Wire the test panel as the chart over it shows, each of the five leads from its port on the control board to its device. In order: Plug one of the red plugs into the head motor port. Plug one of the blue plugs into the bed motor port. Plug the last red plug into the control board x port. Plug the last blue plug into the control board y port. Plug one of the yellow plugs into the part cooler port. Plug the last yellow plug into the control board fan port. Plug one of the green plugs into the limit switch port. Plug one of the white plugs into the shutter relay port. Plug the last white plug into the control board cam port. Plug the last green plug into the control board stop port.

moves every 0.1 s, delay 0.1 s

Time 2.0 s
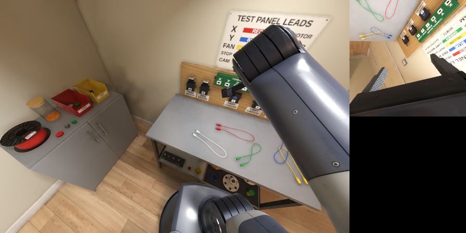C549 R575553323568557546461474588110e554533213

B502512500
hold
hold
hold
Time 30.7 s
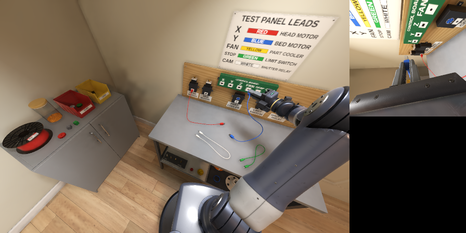C549 R608604386459516590537593500011e582542285

R477527536504500509500
R477527533503501508500
R476529531502501508500
R475531530502501508500
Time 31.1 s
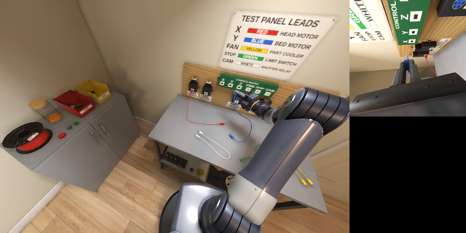C549 R598616402458506591524597505011e585552299

R474533528501501508500
R473534526500502508500
R474535523499502507500
R473537522499502506500
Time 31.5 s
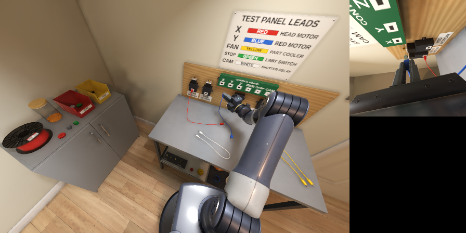C549 R587631414460500591512599506011e584564313

R474537522499503506500
R477536523498503506500
R481533523498502505500
R486527522498502503500
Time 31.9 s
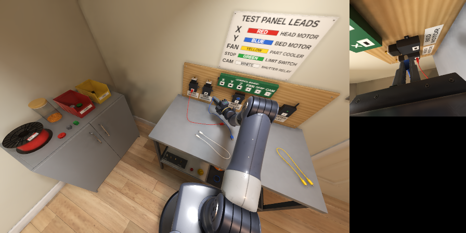C549 R577647425463498593504600503011e579578324

R494518522499501502500
R500510520
R503505511499501501500
R501500502
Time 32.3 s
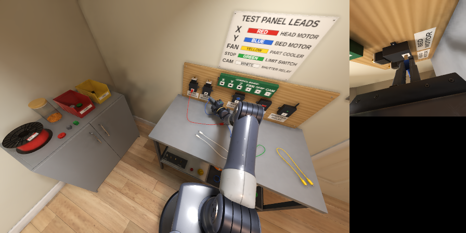C549 R574655434464499593501600502011e576589330

hold
hold
hold
hold
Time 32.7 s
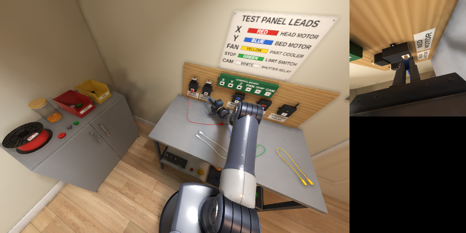C549 R575655435465499594500600501011e576589330

R501499499
hold
R501499499
hold
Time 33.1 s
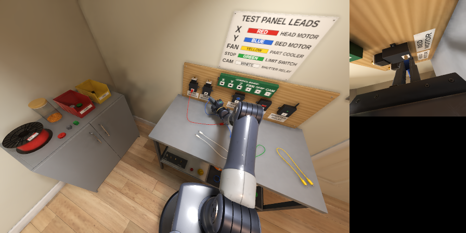C549 R575655435465499593500600501011e576590330

hold
hold
hold
hold
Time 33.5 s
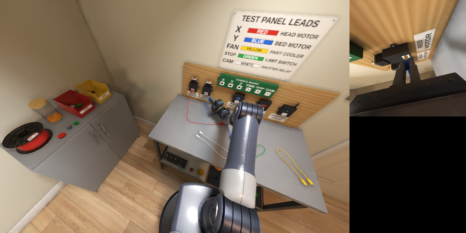C549 R575655435465499593500600501011e576590330

hold
R492497503
R484496507
R479495509
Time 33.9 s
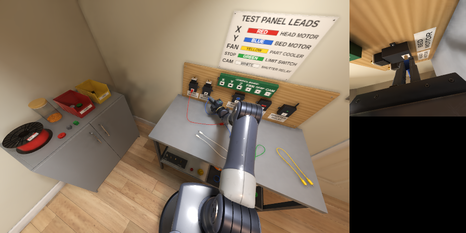C549 R573654436464499593500600501011e575589330

R480495509
R487496508
R496498507
R501499505
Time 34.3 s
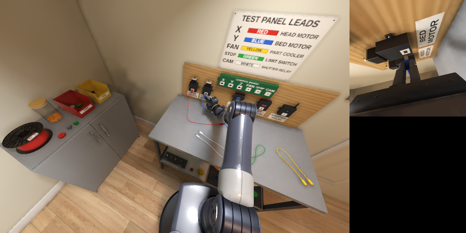C549 R566653440465499594500600501011e570589332

R502499504
R502499505
R503499506
R503499506
